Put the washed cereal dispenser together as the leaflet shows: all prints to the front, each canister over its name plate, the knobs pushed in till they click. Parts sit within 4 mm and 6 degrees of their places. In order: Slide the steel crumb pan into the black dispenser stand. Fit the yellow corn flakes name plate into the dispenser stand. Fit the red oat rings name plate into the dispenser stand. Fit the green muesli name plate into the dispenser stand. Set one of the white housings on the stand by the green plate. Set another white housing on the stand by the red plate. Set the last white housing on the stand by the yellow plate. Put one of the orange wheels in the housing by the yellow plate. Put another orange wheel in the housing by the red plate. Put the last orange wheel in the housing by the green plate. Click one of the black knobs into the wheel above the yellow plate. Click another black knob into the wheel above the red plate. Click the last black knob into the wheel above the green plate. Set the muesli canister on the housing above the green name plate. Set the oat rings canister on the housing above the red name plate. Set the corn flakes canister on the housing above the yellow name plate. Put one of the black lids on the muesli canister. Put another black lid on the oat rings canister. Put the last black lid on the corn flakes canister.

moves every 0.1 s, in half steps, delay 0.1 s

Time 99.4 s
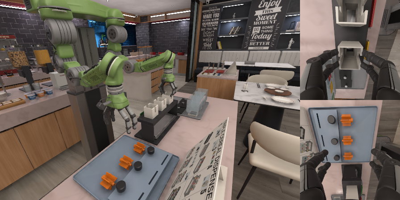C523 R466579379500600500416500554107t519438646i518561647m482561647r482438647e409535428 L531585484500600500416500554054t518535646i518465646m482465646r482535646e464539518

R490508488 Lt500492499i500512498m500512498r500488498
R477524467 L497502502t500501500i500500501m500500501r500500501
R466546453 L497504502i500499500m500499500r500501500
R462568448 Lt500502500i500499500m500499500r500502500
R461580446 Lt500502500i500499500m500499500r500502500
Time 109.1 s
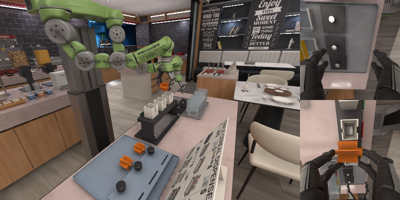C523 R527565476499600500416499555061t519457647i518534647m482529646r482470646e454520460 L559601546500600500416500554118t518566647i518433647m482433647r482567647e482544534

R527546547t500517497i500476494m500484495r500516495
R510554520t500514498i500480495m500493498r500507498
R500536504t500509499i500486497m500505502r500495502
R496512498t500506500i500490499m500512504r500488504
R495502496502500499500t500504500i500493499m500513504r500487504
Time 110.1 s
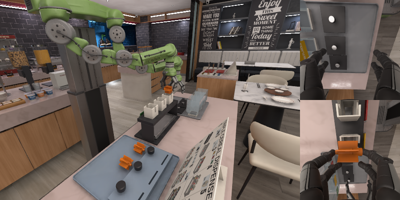C523 R534575488500600501416499555061t519458646i518535647m482531646r482469646e460519466 L559601546500600500416500554118t518566647i518433647m482433647r482567647e482544535

Rm500515500r500485500
hold
hold
hold
hold
hold
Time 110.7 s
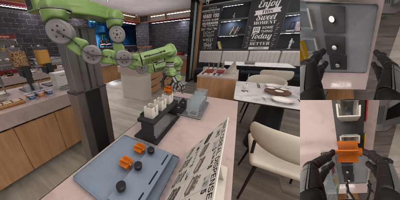C523 R534575488500600501416499555061t519457647i518534647m482550647r482449647e460519466 L559601546500600500416500554118t518566647i518433647m482433647r482567647e482544534

hold
hold
hold
R494496499e503494501 Le504508500
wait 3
R494498499499500498500
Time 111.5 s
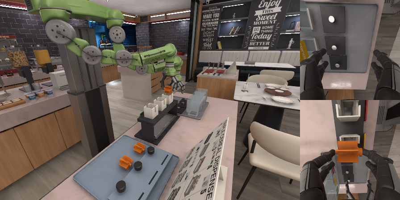C523 R534575488500600501416499555061t519457647i518534647m482550647r482449647e460518466 L558601546500600500416500554118t518566647i518433647m482433647r482567647e482545535

R489500502498498497500
R486502504497498495500
R488506500
R493508500
R494510499
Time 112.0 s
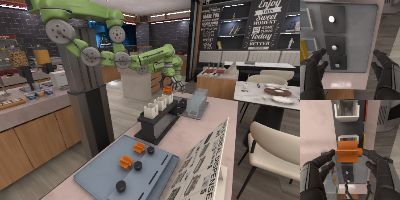C523 R533576488502600499416503554061t519457647i518534647m482550647r482449647e457522466 L558601546500600500416500554118t518566647i518433647m482433647r482567647e482545534

R497510499
R497510499
R496508498
R494508499
R496510498
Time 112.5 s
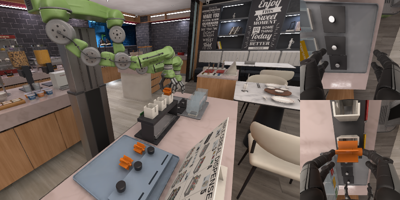C523 R533579488502600499416502554061t519457647i518534647m482550647r482449647e457523466 L559601546500600500416500554118t518566647i518433647m482433647r482567647e482545534

R497510499
R497508499
R496508500
R496510498
R496510498
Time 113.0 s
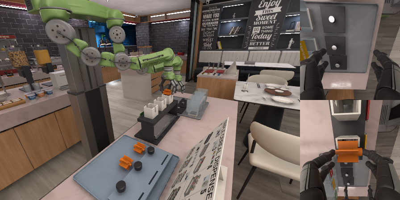C523 R533582488502600499416502554061t519457647i518534647m482550647r482449647e457524466 L559601546500600500416500554118t518566647i518433647m482433647r482567647e482545534

R497508499
R496508500
R496510500
R496510498
R496508498
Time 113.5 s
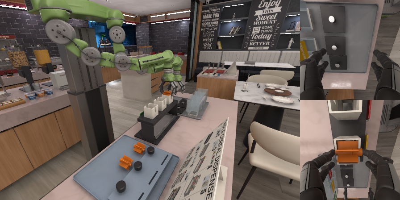C523 R533585488502600499416502554061t519457647i518534647m482550647r482449647e457525466 L558601546500600500416500554118t518566647i518433647m482433647r482567647e482545534

R497508499
R497510499
R496510500
R494510499
R496510498
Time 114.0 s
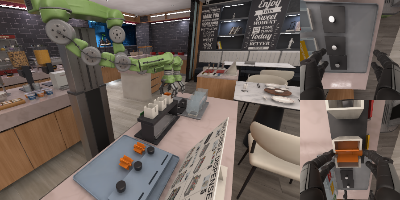C523 R533589488502600499416502554061t519457647i518534647m482550647r482449647e457525466 L559601546500600500416500554118t518566647i518433647m482433647r482567647e482545534

R496510498
R494508499
R496506500
R497504499
hold
